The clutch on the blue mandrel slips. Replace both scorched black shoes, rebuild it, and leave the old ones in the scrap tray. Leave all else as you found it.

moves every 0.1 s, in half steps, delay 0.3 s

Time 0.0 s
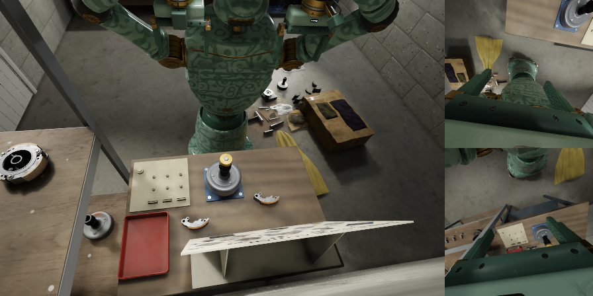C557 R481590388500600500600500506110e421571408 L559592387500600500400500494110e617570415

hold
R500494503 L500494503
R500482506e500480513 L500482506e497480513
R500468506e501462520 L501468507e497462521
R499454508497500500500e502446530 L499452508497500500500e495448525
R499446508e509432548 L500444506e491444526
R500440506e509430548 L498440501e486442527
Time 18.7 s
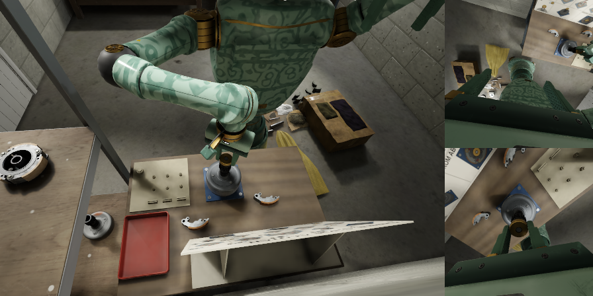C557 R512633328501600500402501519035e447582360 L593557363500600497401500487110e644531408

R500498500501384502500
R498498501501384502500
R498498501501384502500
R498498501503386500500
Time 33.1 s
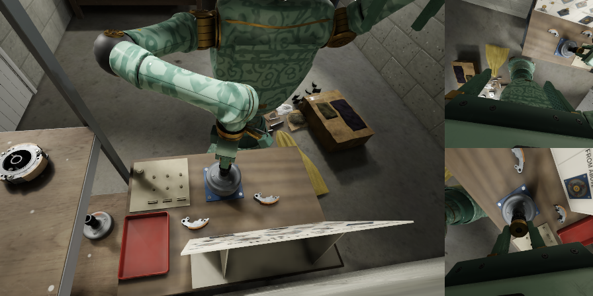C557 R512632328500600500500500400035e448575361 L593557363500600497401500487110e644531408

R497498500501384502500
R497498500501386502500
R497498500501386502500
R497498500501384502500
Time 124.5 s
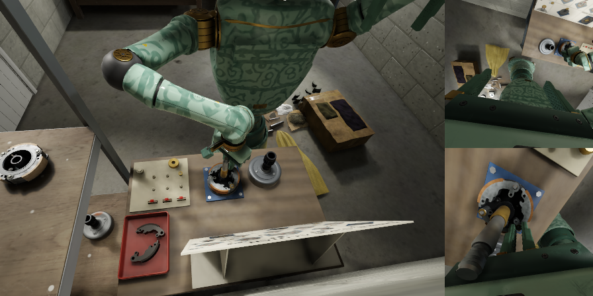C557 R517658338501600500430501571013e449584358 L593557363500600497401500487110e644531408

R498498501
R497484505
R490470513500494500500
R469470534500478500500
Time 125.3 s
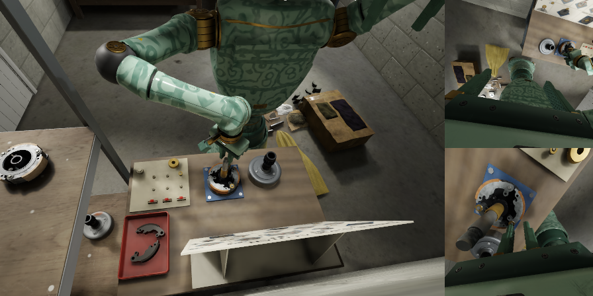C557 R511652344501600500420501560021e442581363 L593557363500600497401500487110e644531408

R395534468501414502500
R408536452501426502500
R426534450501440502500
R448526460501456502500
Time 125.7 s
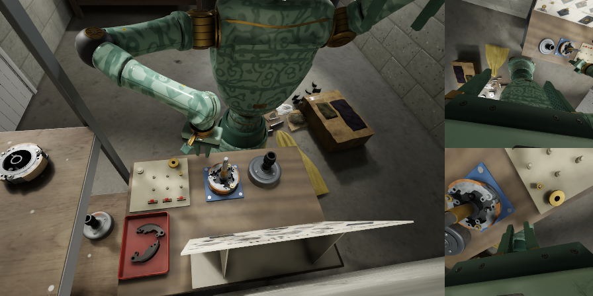C557 R490656344501600500400501507021e428583377 L593557364500600497401500487110e644531408

R466518471498470501500
R479512481498482501500
R488506489498490501500
R495502494
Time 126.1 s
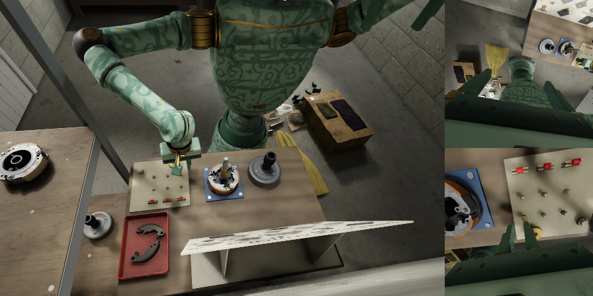C557 R478662335500600500404501473021e426585380 L593557363500600497401500487110e644531408

hold
hold
hold
hold
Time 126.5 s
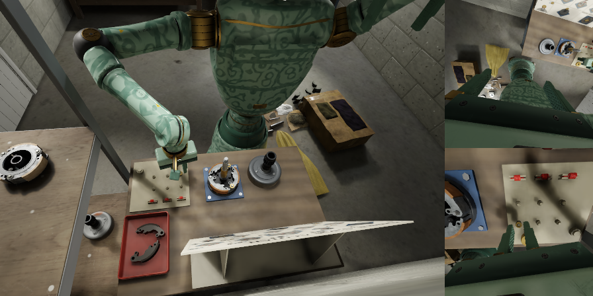C557 R477663333500600500405500469021e426585380 L593557363500600497401500487110e644531408

R501508502
R501514502
R500514503
R498510501
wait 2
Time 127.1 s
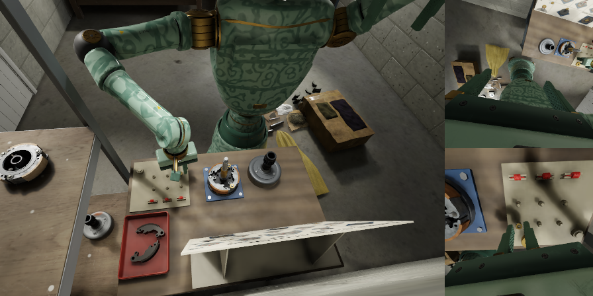C557 R477665333500600500405500469021e426586379 L593557363500600497401500487110e644531408

hold
R501498502500500500479
hold
hold
hold
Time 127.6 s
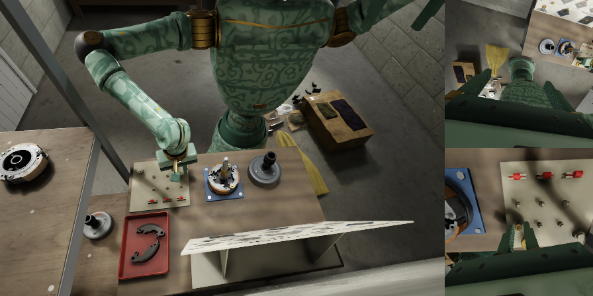C557 R477666334500600500405500469021e426586379 L593557363500600497401500487110e644531408

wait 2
R502484499
R506466498500494500500
R526450494500472500500
R547446487500446500500
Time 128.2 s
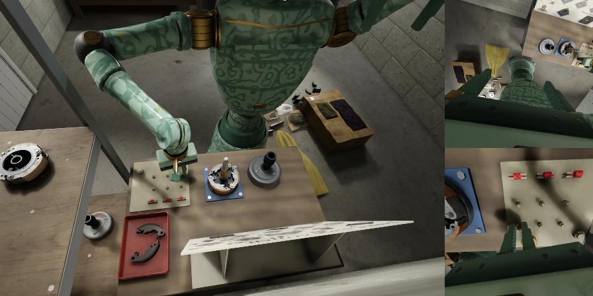C557 R477666334500600500405500469013e426586379 L593557363500600497401500487110e644531408

R567454480502424499500
R576466478502414499500
R574484479500416497500
R565498482499426498500
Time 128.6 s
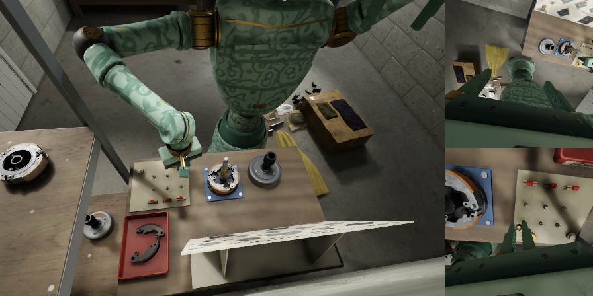C557 R483656332500600499416499445013e431581375 L593557363500600497401500487110e644531408

R548506486499444498500
R532508491499462498500
R519506495500478497500
R512504498502488499500
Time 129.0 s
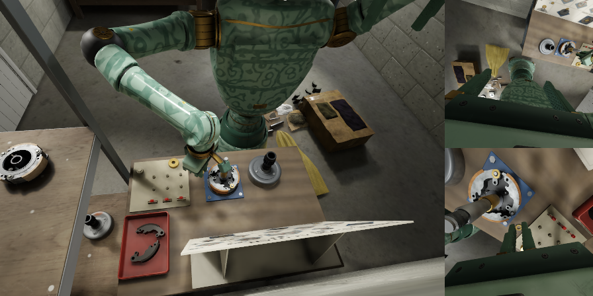C557 R498653328500600500460500409013e441578365 L593557363500600497401500487110e644531408

R506502500500494500500
hold
R500498500
hold
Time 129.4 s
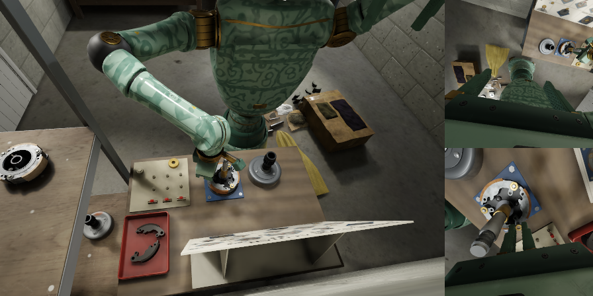C557 R502655326501600500474501404013e443578364 L593557363500600497401500487110e644531408

hold
hold
R500506503
R500512503
R500514503
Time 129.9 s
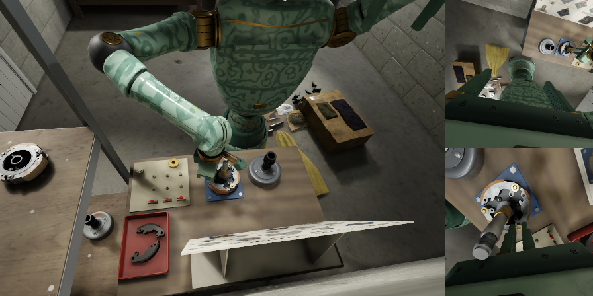C557 R502655326501600500474500403013e443578364 L593557363500600497401500487110e644531408

R500512500
R500510500
R498508501
hold
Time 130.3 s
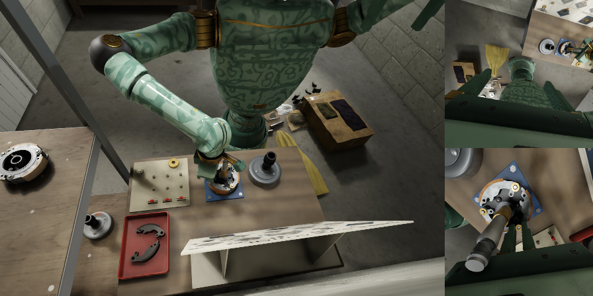C557 R502657327501600500474500403013e443580363 L593557363500600497401500487110e644531408

R500506500
hold
hold
R500504500
R500500500
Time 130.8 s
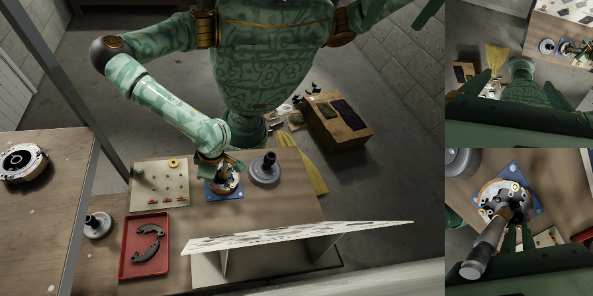C557 R502658327501600499474500403013e443580363 L593557364500600497401500487110e644531408

R500498500
R500496500
hold
hold
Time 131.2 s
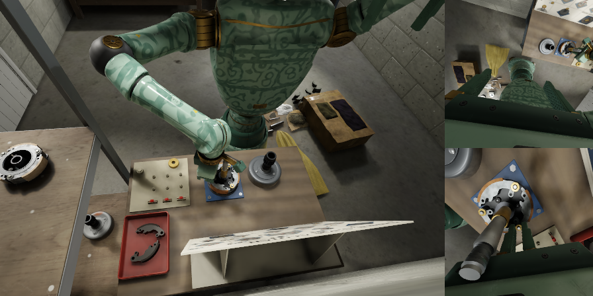C557 R502658327501600500474500403013e443580363 L593557363500600497401500487110e644531408

hold
hold
R501498502500500500514
R500498503500500500508
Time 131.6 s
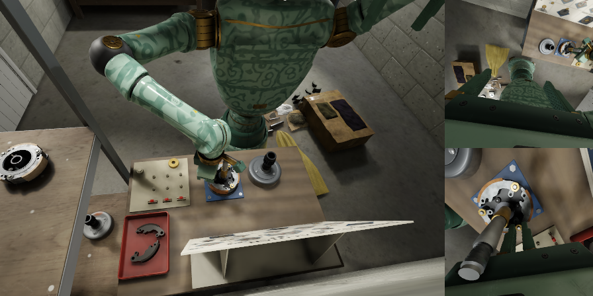C557 R502658326501600500474500403013e443580363 L593557363500600497401500487110e644531408

R498500501
hold
R500498500500502500500
R494482500501508502500
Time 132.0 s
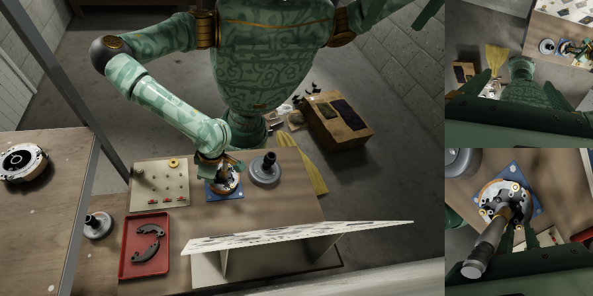C557 R502657327501600500474500403021e443580363 L593557363500600497401500487110e644531408

R482468494502518506500
R456468482507542518500
R433480470515568527496
R417496463522584529500
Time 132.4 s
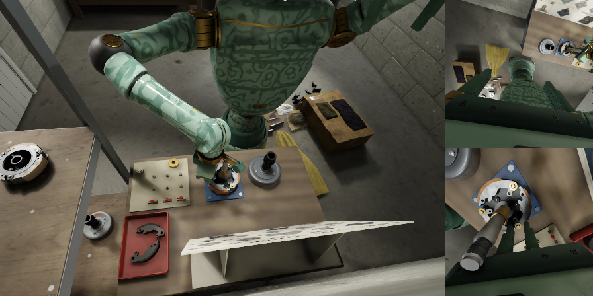C557 R500654326500600500468500405021e443578364 L593557363500600497401500487110e644531408

R410508461526592528500
R408520462529592525500
R416530466531584521500e543548464
R436530473524566513500
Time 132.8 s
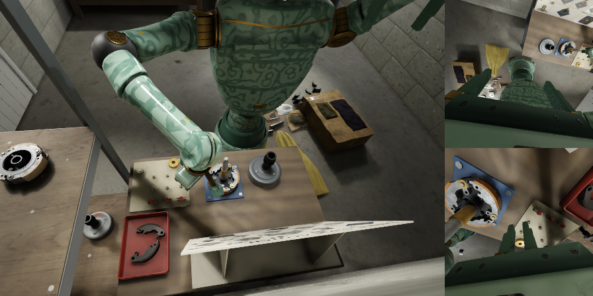C557 R485653319487597519423502436017e447578361 L593557363500600497401500487110e644531408

R455526483518546509500
R473516489511528504500
R485510494507516502500
R493506498
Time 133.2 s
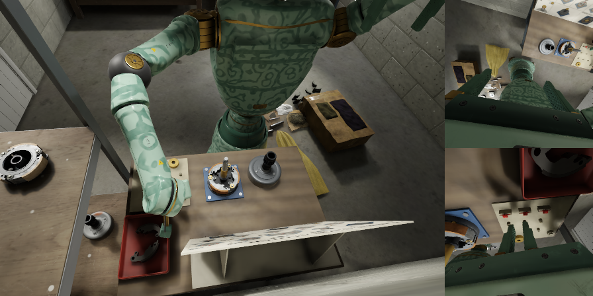C557 R471659312493590543402502481017e455586355 L593557363500600497401500487110e644531408

hold
R498500501498500501500
hold
hold
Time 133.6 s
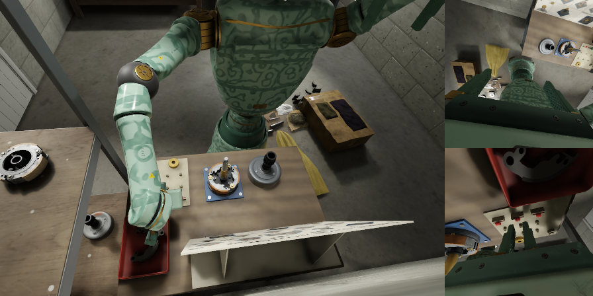C557 R469660311496589546401502488017e457589353 L593557363500600497401500487110e644531408

R500498500
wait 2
R501508502
R503514500
R502514499
R500510500
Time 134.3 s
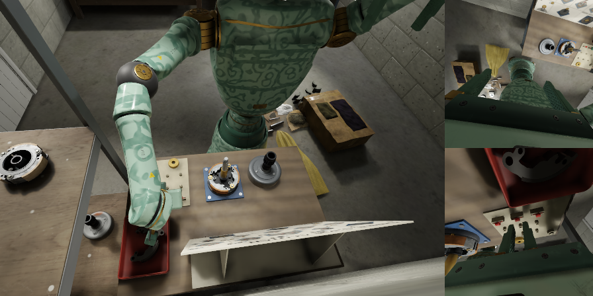C557 R469660311495589546401501488017e457589354 L593557363500600497401500487110e644531408

hold
hold
hold
R500500500500500500483
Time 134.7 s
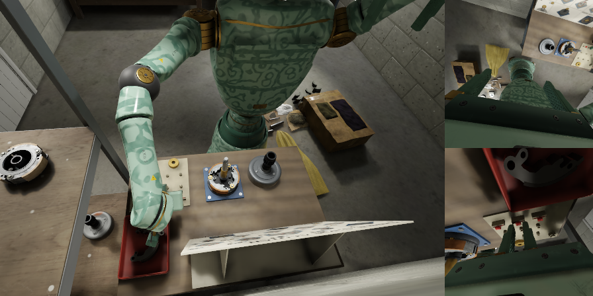C557 R469663311495589546401501488017e458591353 L593557363500600497401500487110e644531408

hold
hold
hold
hold
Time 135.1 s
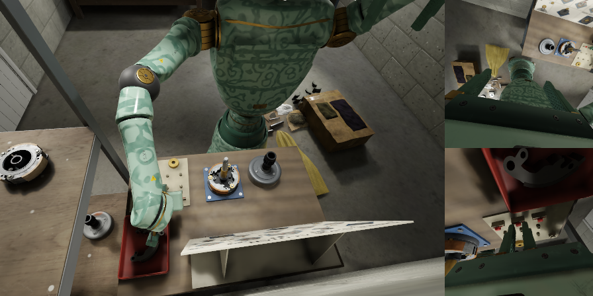C557 R469663311495589546401501488010e458591353 L593557363500600497401500487110e644531408

hold
R500484500
R503468503500504500500
R517458511499518498500
R538458520499536496500
R562466534501560492500
R584474544498580488500
